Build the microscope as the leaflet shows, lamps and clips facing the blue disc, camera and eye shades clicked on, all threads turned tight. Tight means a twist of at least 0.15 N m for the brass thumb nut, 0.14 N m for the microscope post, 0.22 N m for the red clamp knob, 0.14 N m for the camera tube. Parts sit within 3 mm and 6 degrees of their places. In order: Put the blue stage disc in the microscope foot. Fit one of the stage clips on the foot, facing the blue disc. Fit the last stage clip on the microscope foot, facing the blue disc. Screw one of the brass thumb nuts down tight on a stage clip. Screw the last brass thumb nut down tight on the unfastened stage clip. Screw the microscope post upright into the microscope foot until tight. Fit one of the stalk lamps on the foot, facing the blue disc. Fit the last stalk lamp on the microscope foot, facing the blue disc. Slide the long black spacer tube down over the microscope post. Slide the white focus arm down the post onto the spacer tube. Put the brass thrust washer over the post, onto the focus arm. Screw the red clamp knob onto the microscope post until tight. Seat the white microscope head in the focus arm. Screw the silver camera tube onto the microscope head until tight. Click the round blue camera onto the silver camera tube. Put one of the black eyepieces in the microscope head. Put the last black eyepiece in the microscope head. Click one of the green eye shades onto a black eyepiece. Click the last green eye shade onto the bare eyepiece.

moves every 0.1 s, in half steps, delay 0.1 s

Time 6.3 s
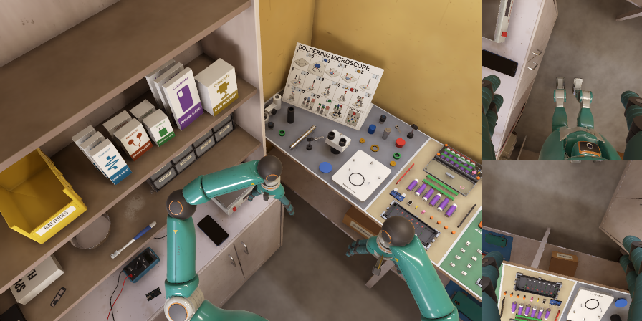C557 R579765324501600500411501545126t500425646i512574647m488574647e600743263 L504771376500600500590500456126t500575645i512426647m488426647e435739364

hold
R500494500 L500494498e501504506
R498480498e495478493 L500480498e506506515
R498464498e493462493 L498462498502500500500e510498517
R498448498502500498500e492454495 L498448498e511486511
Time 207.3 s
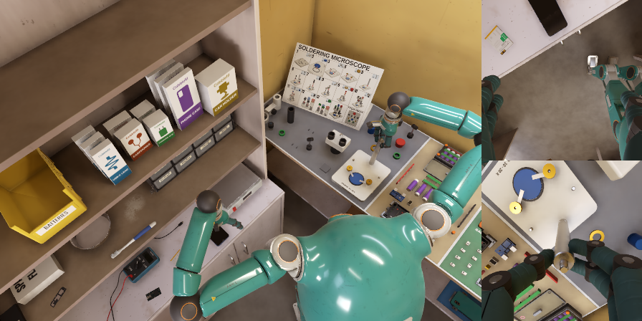C557 R619796452500600500502500600012t500485645i512515646m488513646e678737408 L457790362500600500598500520126t500575645i512426647m488426647e442753291

R500500502500616500500t500523489i500482493m500486494
R500500502500616500500t500525487i500480492m500484493
R502500502498616500500t500528484i500478490m500482491e498492498
R502500504498616500500
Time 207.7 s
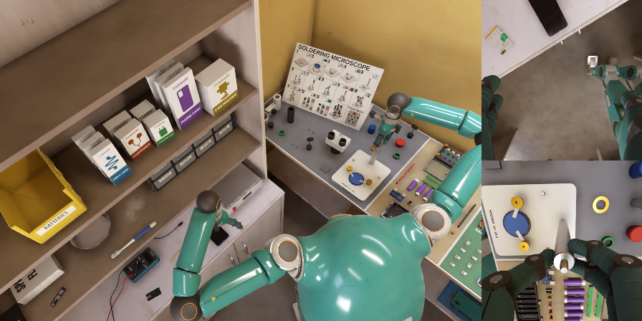C557 R618796452500600500577500564011t500486645i512515646m488513645e678736408 L457790362500600500598500520126t500575645i512426647m488426647e442753291

R502500504498616498500m500482492
R504500502500616498500e496490498
R504500502500616500500
R506500503500616500500
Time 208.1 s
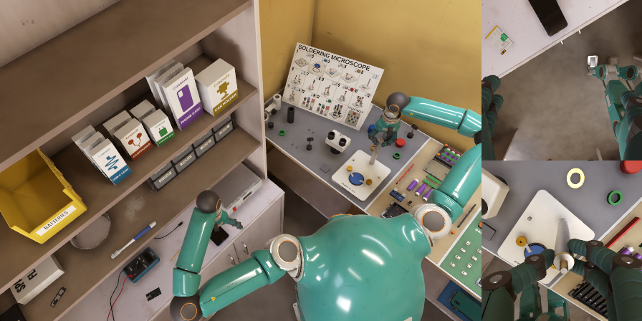C557 R618796452500600500599500483010t500486645i512514646m488512645e677734407 L457790362500600500598500520126t500575645i512426647m488426647e442753291

R506500503498616500500e496488496
R506500501498616500500
R506498501498614500500
R506498501498616498500
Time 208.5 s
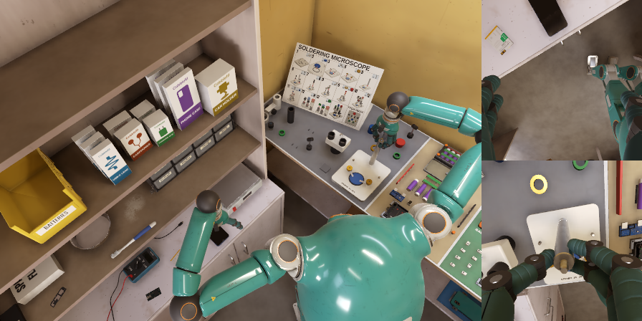C557 R618796453500600500551501414010t500486645i512514646m488512645e676732407 L457790362500600500598500520126t500575645i512426647m488426647e442753291

R506500499498616498500e498490496
R506500499500614500500
R506498497500616500500
R504498496498616500500e496488496
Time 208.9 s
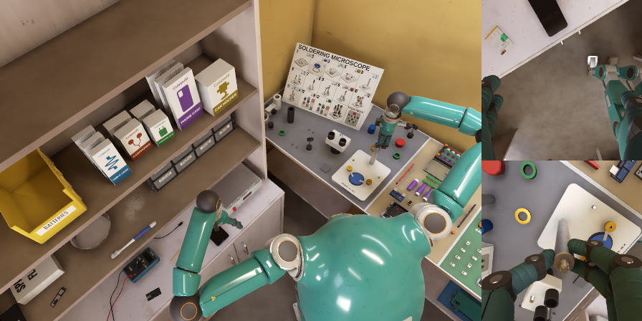C557 R618796453500600501469500405010t500486645i512514646m488513645e676730406 L457790362500600500598500520126t500575645i512426647m488426647e442753291

R504498496498616500500
R502498496498614500500
R502498496498614500500
R502498496498616500500e495486493
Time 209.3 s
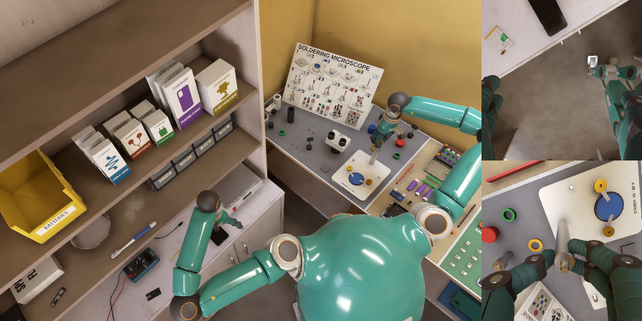C557 R619796453500600500408500462010t500486645i512514646m488513646e675728405 L457790362500600500598500520126t500575645i512426647m488426647e442753291

R500498496500608500500
R500498498500566500500
R500498498500524500500
hold
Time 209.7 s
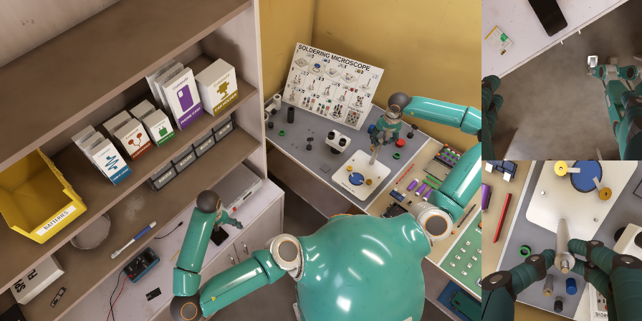C557 R619796453500600500405500532010t500486645i512515646m488513646e675726404 L457790362500600500598500520126t500575645i512426647m488426647e442753292

hold
Rt500521490i500483493m500486494
R500498500500496500500t500507497i500494498m500495498
R500498500500490500500t500499500i500501500m500501500
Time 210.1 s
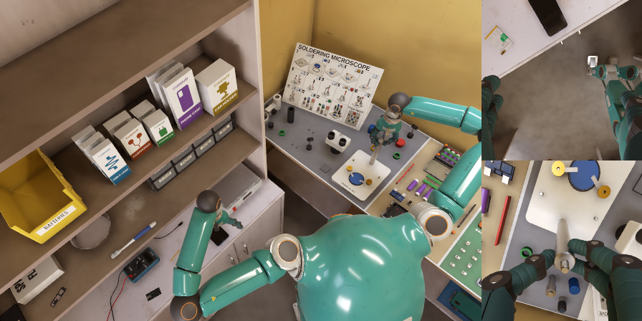C557 R619796453500600500406500533011t500486645i512515646m488513646e675726404 L457790362500600500598500520126t500575645i512426647m488426647e442753291

R500498500500486500500t500498500i500502500m500502500
R500500500500476500500t500497500i500503500m500503500
R500500500500462500500t500497500i500503500m500504500
R500500500500432500500t500497500i500503500
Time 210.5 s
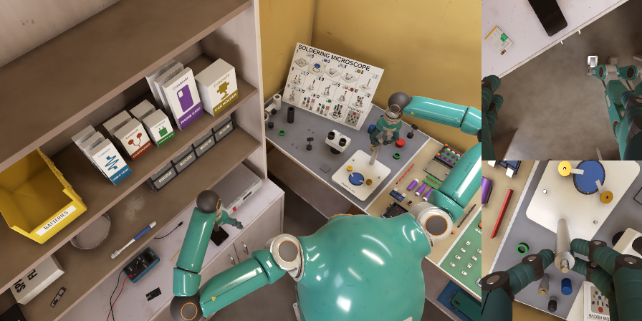C557 R619796453500600500402500519017t500483645i512518647m488516646e675727405 L457790362500600500598500520126t500575645i512426647m488426647e442753291

R500500500500402500500i500501500m500503500e502504502
R500500500500390500500t500498500i500501500
R500498502502384500500m500502500
R500502502502384500500t500498500
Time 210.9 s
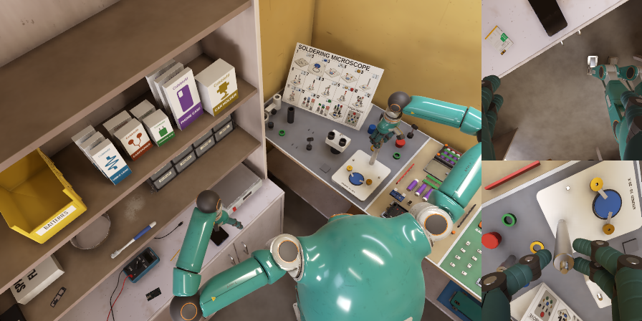C557 R619796453500600500414500449023t500480645i512520647m488519646e675728405 L457790362500600500598500520126t500575645i512426647m488426647e442753291

R500500500502384500500m500501501e502506502
R498500500500386500500
R498498500500386500500
R498500500502384500500
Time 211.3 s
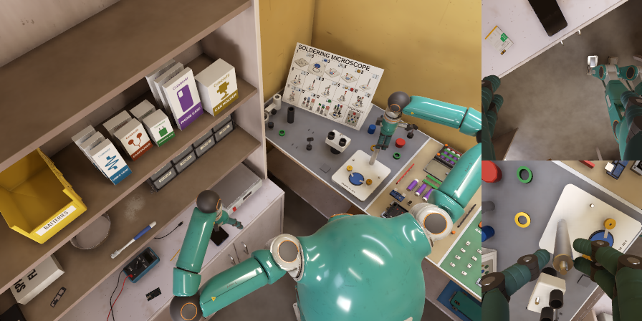C557 R619796453500600500482500402025t500478645i512520647m488521647e676730406 L457790362500600500598500520126t500575645i512426647m488426647e442753291

R500500500502384500500e502504500
R500500500500386500500
R498498500500386500500
R498500500502386500500
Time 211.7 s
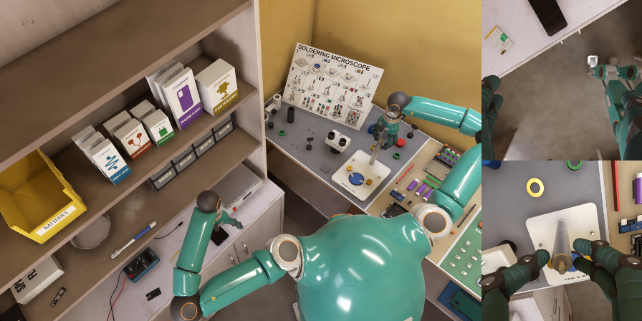C557 R619796453500600500563500422025t500478645i512520647m488520647e676732407 L457790362500600500598500520126t500575645i512426647m488426647e442753291

R500500498502386500500e502504500
R500500498500386500500
R500500498500384500500
R500500498500384500500
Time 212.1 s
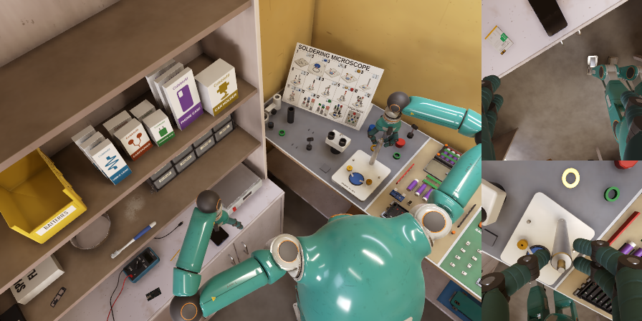C557 R618796453500600500600500497025t500478645i512520647m488520647e677734407 L457790362500600500598500520126t500575645i512426647m488426647e442753291

R500500500502384502500e502504500
R500500500502386502500
R500500498500386500500
R502502498500386500500e502508502
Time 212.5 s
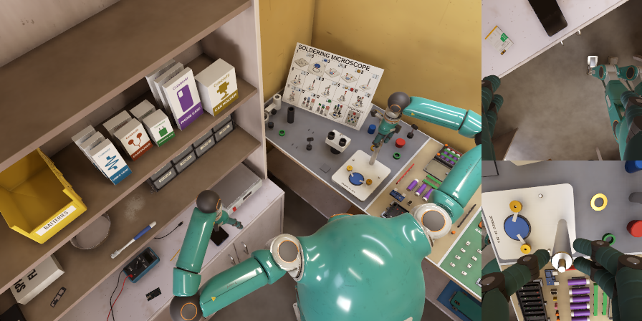C557 R619796452500600500568500574025t500478645i512520647m488520647e678735407 L457790362500600500598500520126t500575645i512426647m488426647e442753291

R502500500502386500500
R500498500502384500500
R500500500500384500500e504506500
R502502500500384500500
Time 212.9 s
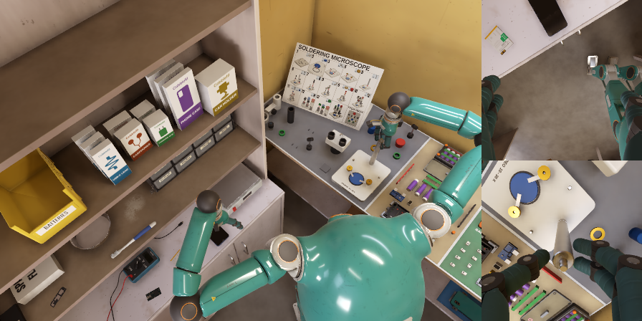C557 R619796452500600500489500599025t500478645i512520647m488520647e678737408 L457790362500600500598500520126t500575645i512426647m488426647e442753291

R502500500500392500500
R502500500500432500500e500500500
hold
R498500500500496500500
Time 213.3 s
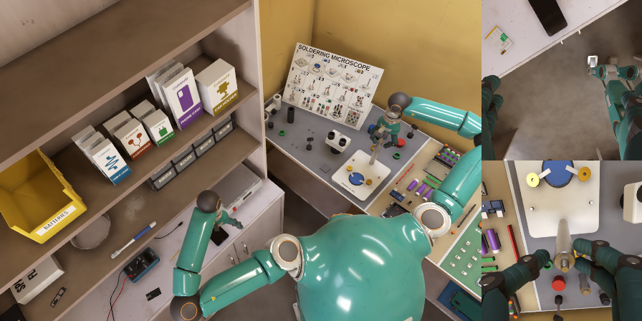C557 R619796452500600500433500574025t500478645i512520647m488520647e679738408 L457790362500600500598500520126t500575645i512426647m488426647e442753291

hold
R500500500
Rt500504500i500496500m500495500
R500500500500502502500i500495500m500494500
R500500500502506502500t500504500i500495500m500494500
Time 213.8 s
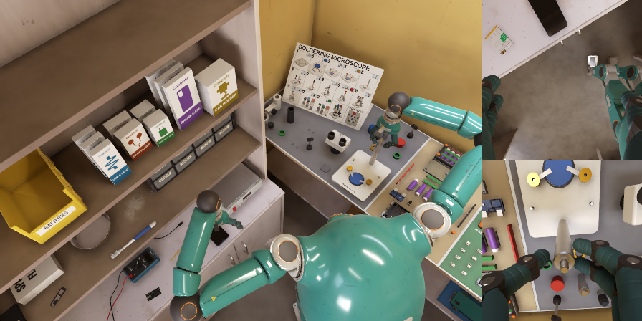C557 R619796452500600500432500574024t500479645i512520647m488520647e678738408 L457790362500600500598500520126t500575645i512426647m488426647e442753291

R502500500502510500500t500504500i500495500m500494500
R500500500500514500500t500504501i500499500m500499500
R500500500498522500500t500500501i500499499m500498499
R500502500498536500500t500510496i500491497m500490496
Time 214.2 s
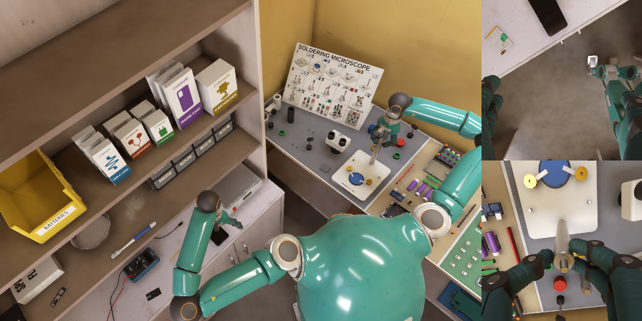C557 R619796452499600501438499578015t500483646i512516647m488515648e679738408 L457790362500600500598500520126t500575645i512426647m488426647e442753291

R500502500500568500500t500521489i500483493m500481492
R500500498500598500500t500528484i500477490m500476489
R500500500498610500500e496490498
R500498500498614500500t500527485i500478490m500477489
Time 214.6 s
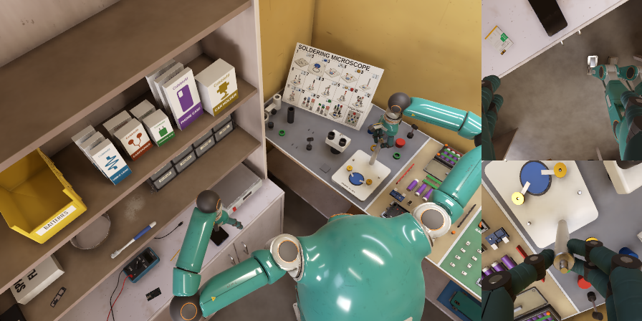C557 R619796452499600501481499598011t500485645i512514646m488513646e679738408 L457790362500600500598500520126t500575645i512426647m488426647e442753291

R500498500498614500500
R500498500498614500500e498492498
R502498502498612500500
R502498502498614500500
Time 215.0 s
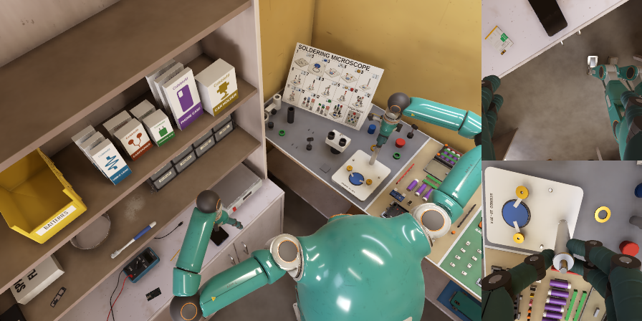C557 R618796452499600500561500580010t500485645i512513646m488512646e678736408 L457790362500600500598500520126t500575645i512426647m488426647e442753291

R502498502498614500500e496490498
R502498502498614500500
R502498500498614500500
R504498500498614500500e498490496
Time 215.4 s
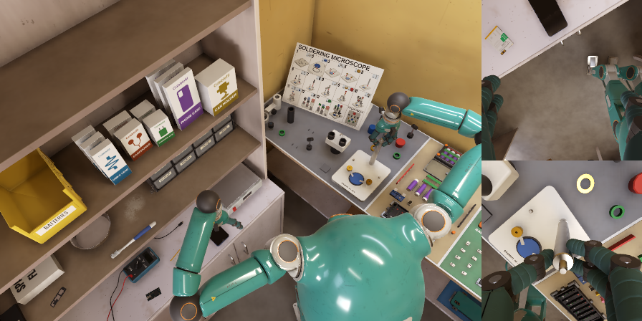C557 R618796452500600500600500507010t500485645i512513646m488512646e677734407 L457790362500600500598500520126t500575645i512426647m488426647e442753291

R504498500498614500500
R504498500498612500500
R504498500500612500500e496490496
R504498500500612500500t500528484m500479490
